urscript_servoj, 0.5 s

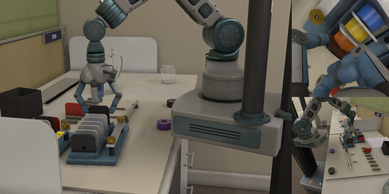R joints 68 -107 36 95 0 49 16, 447 112 102, -1 0 -100, 92 40 -1, 65, tips 0 -42 157, -17 0 123, 0 42 157, 23 0 94. Torso joints 574. Base. Camera -241 1024 480, 47 -84 -29, -87 -48 -1
servoj([1.1917, -1.8741, 0.6328, 1.6602, -0.0063, 0.8567, 0.2765])
rq_move(152)
set_thumb([0.000, -0.042, 0.157])
set_index([-0.017, 0.000, 0.123])
set_middle([0.000, 0.042, 0.157])
set_ring([0.023, 0.000, 0.094])
set_torso([0.574])
set_base([0.000, 0.000, 0.0000])

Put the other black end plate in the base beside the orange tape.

servoj([1.1882, -1.8702, 0.6557, 1.6635, -0.0062, 0.8303, 0.2759])
rq_move(175)
set_thumb([0.000, -0.035, 0.156])
set_index([-0.025, 0.000, 0.110])
set_middle([0.000, 0.029, 0.154])
set_ring([0.023, 0.000, 0.098])
set_base([0.000, 0.000, -0.0001])
